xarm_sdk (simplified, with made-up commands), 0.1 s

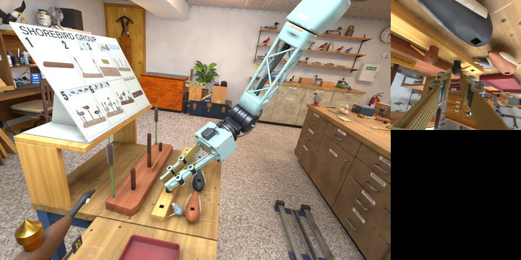R 913 -286 867, 62 57 -54, -68 73 -1, 22. Camera 780 215 1254, 12 -92 -37, -98 -17 9
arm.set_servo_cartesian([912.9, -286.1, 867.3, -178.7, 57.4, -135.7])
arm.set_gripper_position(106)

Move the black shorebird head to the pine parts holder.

arm.set_servo_cartesian([912.5, -286.5, 867.9, -178.7, 57.2, -135.7])
arm.set_gripper_position(166)
